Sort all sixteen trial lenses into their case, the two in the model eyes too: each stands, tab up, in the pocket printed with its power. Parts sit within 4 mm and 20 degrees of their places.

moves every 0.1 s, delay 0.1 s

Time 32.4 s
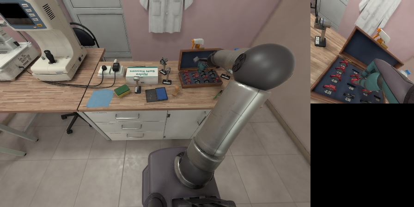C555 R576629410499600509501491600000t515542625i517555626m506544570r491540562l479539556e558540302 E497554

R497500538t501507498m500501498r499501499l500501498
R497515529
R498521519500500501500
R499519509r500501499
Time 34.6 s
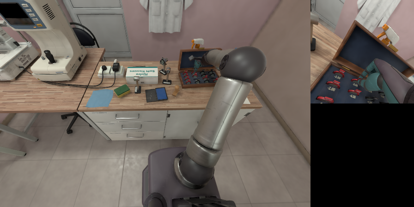C555 R574636425499600510504490599000t515541625i516554626m506545567r490541559l478541553e559548315 E497554

hold
hold
Rt502506498i501494498
Rt500502499i500498499
Rt500499500i500501500
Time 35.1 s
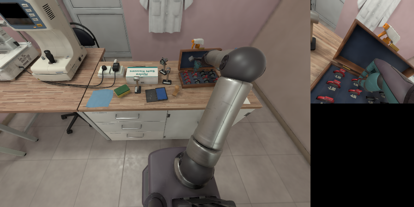C555 R574637425499600510504490599000t515541625i516554626m506545567r490541559l479541553e559549315 E497554

Rt500497500i500503500
Rt500495500i499505500
Rt500494500m500500502r500500502l500499502
Rt500496500m500501503r500499504l500499504
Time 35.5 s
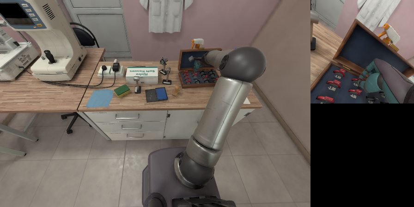C555 R574637425499600510504490599000t515538625i516557626m506545567r490541559l478541553e559549315 E497554

Ri500501500m500501503r500499504
R500498499m500500502r500500504l501499504
R500494499m500500502r500500502
R500490498m500500502r500500502
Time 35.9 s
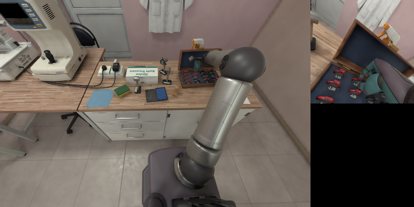C555 R574637425499600510504490599003t515535625i516559626m506545570r490540564l478539558e559549315 E497554

R501484492500499500500m500500502l500500501
R501483485r500500501
R502488480499498500500m500499501
R502495479m500499501
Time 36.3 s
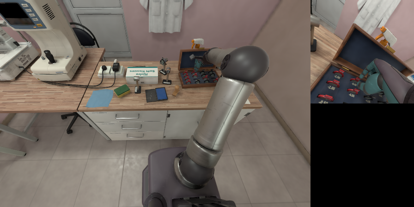C555 R575633423499600510503490599003t515535625i516559626m506545572r490540566l479539559e559547312 E497554

R502503484
R501505491499499500500m500499501
Rm500499501
hold
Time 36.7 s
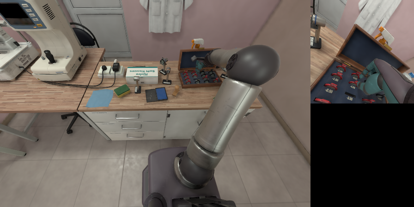C555 R575633418499600509502491600002t515535625i516559626m506544573r490540566l479539560e560544309 E497554

hold
hold
R500507499t501506500i501493500
R500512499500500499500
R499513499t500506500i501492499
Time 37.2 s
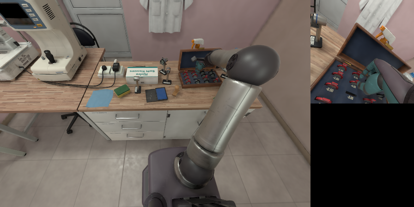C555 R575634418499600508501492600001t515535625i516559626m506543574r490540566l479539560e560545309 E497554

R499508499
Rt500505498i501492498m500500499r500500499l500500499
R500500499t501507497m500500497r500500497l501500497
R500496499t501508497i501492497
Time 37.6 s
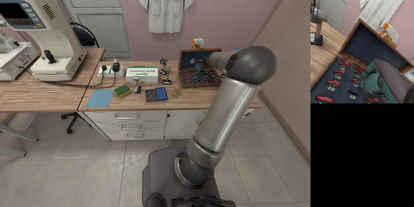C555 R575637418500600508501492600000t515539625i516553626m506543574r490540566l479539559e560545310 E497554

R500490499m500500497r500500497
R501481498m500500497r500500497l500500498
R501473495t502507498i501493498m500500497
R501474486501500501500
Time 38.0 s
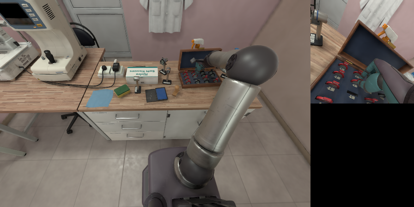C555 R575635417500600508501492600000t515539624i517552626m507543570r490540562l479539556e560545309 E497554

R502480479m500501498r500501498l500501498
R502492477500500501500
R503501481
R501507488499500501500
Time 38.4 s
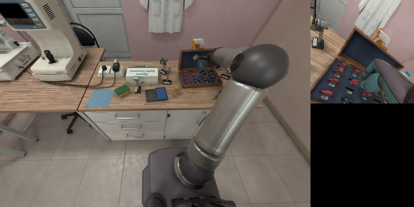C555 R576628412499600509501491600000t515539625i517552626m506544567r490541559l479540554e559541303 E497554

R501507494
hold
R500502499
hold
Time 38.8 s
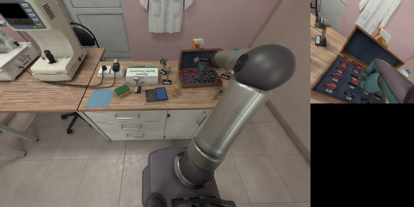C555 R576630410499600508502492600000t515539625i517552626m506544567r490541559l479540554e560541302 E497554

hold
R500500499501500501500
R501502499501501501500
R501504499
R500507499
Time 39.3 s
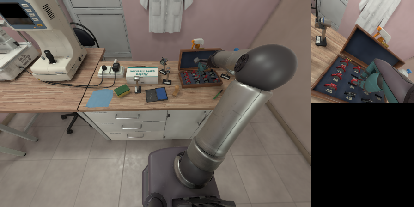C555 R576631410498600509502491600000t515539625i517552626m506544567r490541559l479540554e560541302 E497554

R500510499
R500513499
R500513499
R500512499
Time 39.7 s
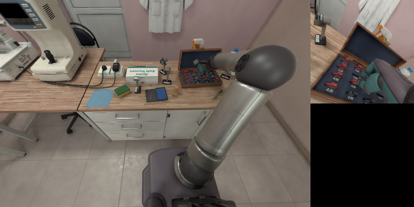C555 R576634410498600509503491600000t515539625i517552626m506544567r490541559l479540554e561541303 E497554

hold
hold
hold
hold
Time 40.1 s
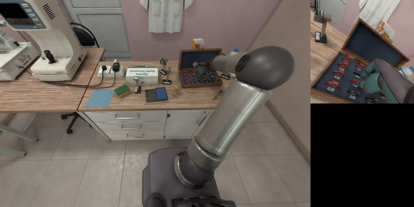C555 R576637410498600509503491600000t515539625i517552626m506544567r490541559l479540554e563542304 E497554

Rt501504499i500497499
Rt500501500i500501500
Rt500498500i500502500
Rt500496499i499505500
Rt501495499i499510500m500500502r500500502l500500502
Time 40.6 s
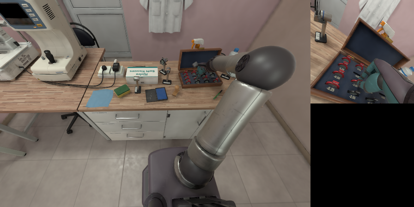C555 R576637410498600509503491600000t515536625i517551625m506544567r490541559l479540554e563542304 E497554

Ri498512500m500499504r500499504l500500503
Rt500499500i499507499m500499505r500499504l500500503
Rt500501500i500501499r500500504l500500503
R500497499t500502500i500498500m500500502r500500502
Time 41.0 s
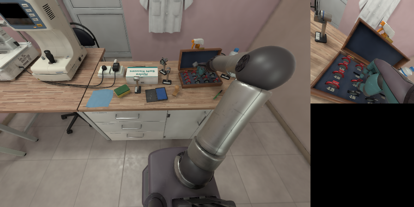C555 R576637410498600509503491600004t515533624i515561625m507544571r490540563l478540556e563542304 E497554

R500491499m500500502r500500502
R493484502l500500501
R482479506
R469480511500499499500l501499501
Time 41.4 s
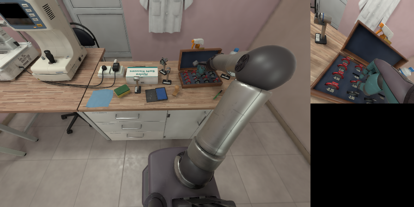C555 R577632408498600509504491600002t515534624i516559625m507543574r490540565l478540559e562540302 E497554

R460487513
R459495514
R464503512500500499500
R474508509
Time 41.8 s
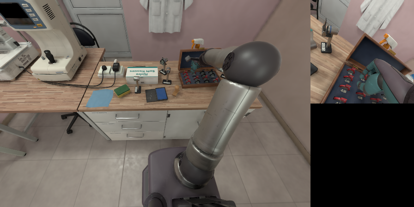C555 R563630414498600509502491600002t515534624i516559625m507543574r490540566l479539559e554540304 E497554

R485510504
R494508501
hold
hold
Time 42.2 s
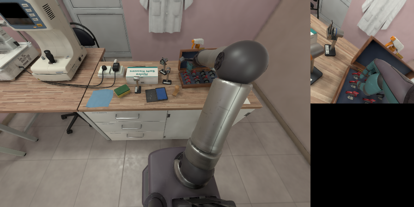C555 R558633416499600509502491600002t515534624i516559625m507543574r490540566l479539559e550541307 E497554

hold
hold
R500506499t500504500i501495500
R501512499500500501500
R501513499t500504500i501495500
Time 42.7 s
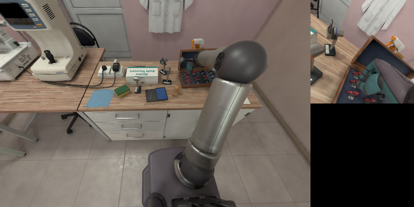C555 R558634416499600509502491600000t515536624i516557626m507543574r490540566l479539559e550541308 E497554

Rt500504500i501495500
Rt500504500i500496500
Rt500501500i500498499
R500496499t501505498i501494497m500500498r500500499l500500499
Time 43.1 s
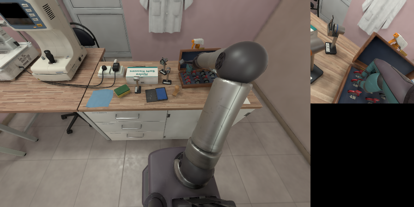C555 R558637416498600509502491600000t515539625i517553626m507543574r490540566l479539559e552542309 E497554

R500490499m500500497r500500497l500500497
R502479500t501511497i501495498m500500497
R507471500t500510498m500500497r500500497
R520471501500500499500t501510498m500500497r500500497l500501498
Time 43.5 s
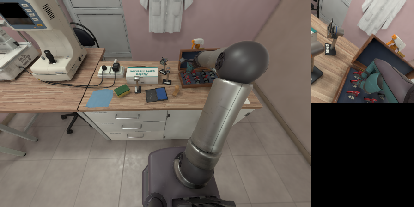C555 R559634416498600509502491600000t515537625i517550625m507543571r491540563l479539557e551542308 E497554

R533476502
R540486503500500499500m500500497r499501498l500501498e513504501
R539495503500500499500
R530504501
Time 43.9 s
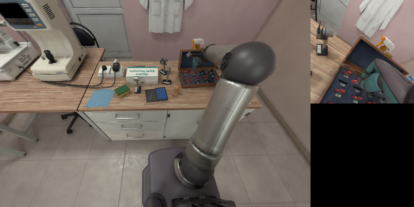C555 R568627417499600509502491600000t515538625i517550625m507544567r490540560l478540555e554541306 E497554

R521510500t502510497m500501499r500501499
R511511500
R505509500
R501506500
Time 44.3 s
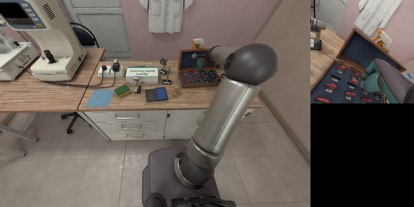C555 R575629417500600508502492600000t515538625i517550625m507544566r490541559l478540554e557543308 E497554

hold
hold
hold
R500499501495504500500
R500500502490507500500
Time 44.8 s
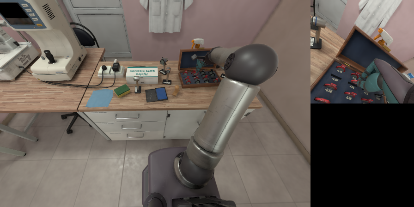C555 R575631418500600508502492600000t515538625i517550625m507544566r490541559l478540554e558544308 E497554

R499501503490508500500
R500502501
R500504499
R501505499
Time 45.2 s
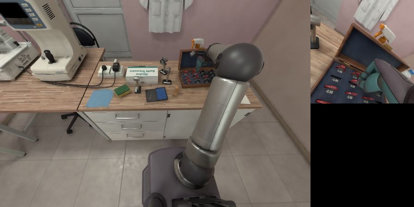C555 R575631418500600499509501600000t515538625i517550625m507544566r490541559l478540554e553545312 E497554

R500509499
R500512499
R500513499
R500512499
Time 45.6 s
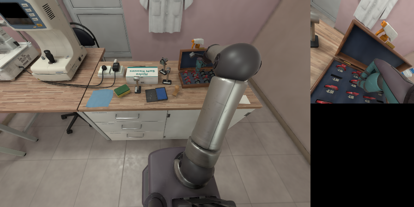C555 R575634418500600499509501600000t515538625i517550625m507544566r490541559l478540554e553546313 E497554

hold
hold
hold
hold
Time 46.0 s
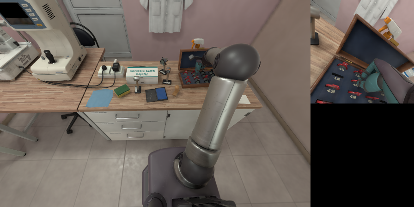C555 R575637418500600499509501600000t515538625i517550625m507544566r490541559l478540554e553546314 E497554

Rt501505499i500498500
Rt500499500i500501500
Rt500498500i500502501
Rt500495500i500503501
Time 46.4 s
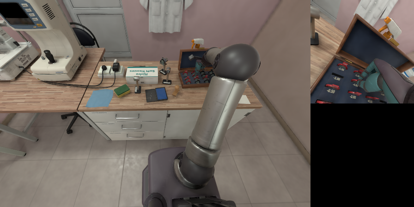C555 R575637418500600499509501600000t515537625i517552626m507544566r490541559l478540554e553546314 E497554

Rt500492499i499510500m500500502r500500502l500500501
Rt500496499i499507500m500499505r500500503l500500502
Rt500501499i499504499m500500506r500500503l500500503
Rm500500502r500500503
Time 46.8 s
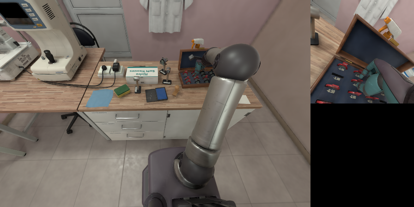C555 R575637418500600499509501600005t515531625i516559626m507544569r490541561l478540555e553546314 E497554

R500497499m500500502l500500502
R500491499m500500502r500500502
R494484501501499500500t500501500m500499503r500500502
R482479505503497500500m500500502l501500501
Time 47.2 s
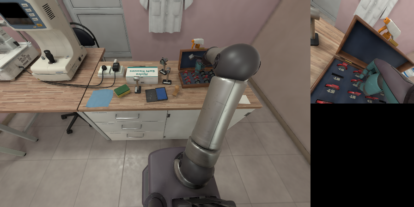C555 R575636418500600499509501600002t515534624i516559625m507544573r490541564l478540558e553546314 E497554

R470480509505496500500r500499501
R460487512506495500500r500499501
R460495511506495500500l500499501
R464504510506496501500
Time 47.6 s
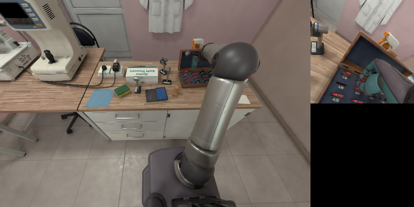C555 R566630421500600504505496600002t515535624i516559625m507544574r490540566l479540559e551544312 E497554

R475508507504497501500
R485510504
R494508501501499500500
hold
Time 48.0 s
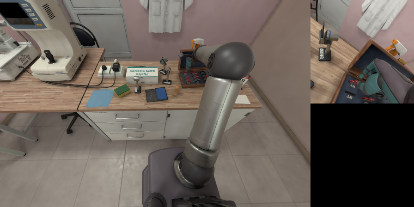C555 R558633424499600508502492600002t515535624i516559625m507544574r490540566l478539559e549545313 E497554

hold
hold
hold
R501506500t500505500i500495500
R501512500
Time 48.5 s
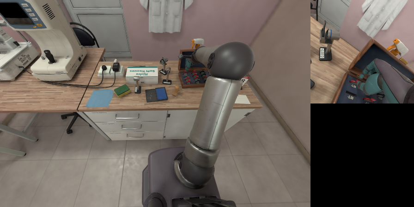C555 R558634424499600508501492600001t515535624i516559626m507544574r490540566l478539559e549545313 E497554

R501513500i501495500
Rt500504500i501495500
Rt500502500
Rt501504499i501495498m500500499r500500499l501500499
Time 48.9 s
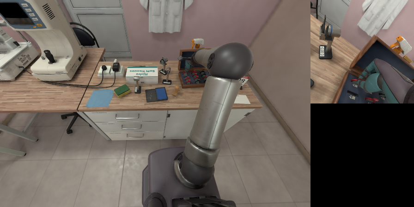C555 R558637424499600508501492600000t515540625i517554626m507544574r490540566l478539559e549546315 E497554

R500496499t501505498i501494497m500500497r500500497l501500497
R500491498t501508498i501493498
R500481497m500500497r500500497
R500473494m500500497r500500497l500500498
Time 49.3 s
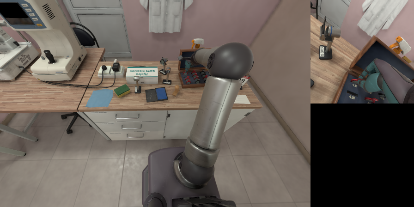C555 R558636424499600508501492600000t515540624i517554626m507544571r490540563l479539557e549546314 E497554

R501473486i501492497m500500497l500500498
R502480479
R502492477m500500497r500501498l500501498
R501501481
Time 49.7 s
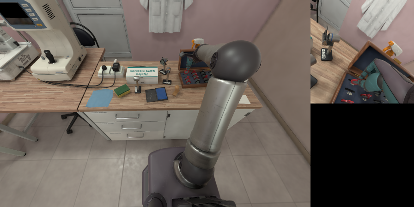C555 R558628419499600508501492600000t515540625i517553626m507544568r490540561l479539555e548542309 E497554

R501506488
R501507494
hold
R500503499
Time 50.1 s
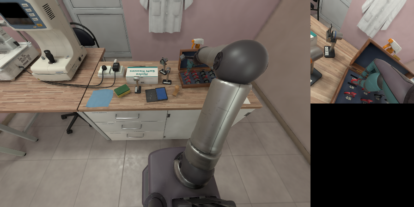C555 R558630416499600508501492600000t515540625i517553626m507544566r490541559l479540553e549540306 E497554

hold
hold
hold
R500500499501501499500
R500501498502502498500
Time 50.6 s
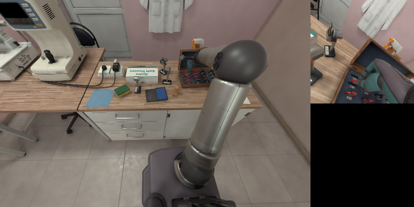C555 R558631416499600508501492600000t515540625i517553626m507544566r490541559l479540553e549541306 E497554

R500503498
R500506498
R500510499
R500513499
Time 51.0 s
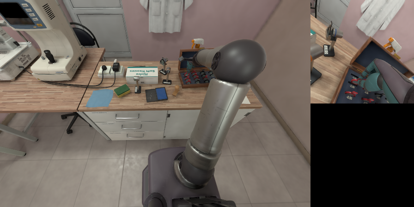C555 R558632416501599510503490599000t515540625i517553626m507544566r490541559l479540553e548540306 E497554

R500513499
R500512499
hold
Rt502507498i501493498r499501499
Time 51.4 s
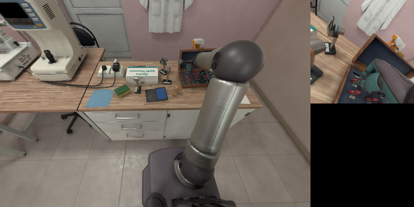C555 R558636416501599510503490599000t515540625i517553626m507544566r490541559l479540553e549541308 E497554

hold
hold
hold
Rt501504499i500496499
